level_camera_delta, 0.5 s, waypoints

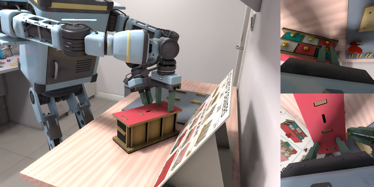R 99 308 755, 2 100 -2, -59 3 81, 57. L 45 346 825, 28 88 -38, 80 0 60, 12. Base. Camera 426, 1 33 94, 100 -3 0

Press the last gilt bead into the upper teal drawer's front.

R500507498499500500499 L506500493501500501488 B499500500
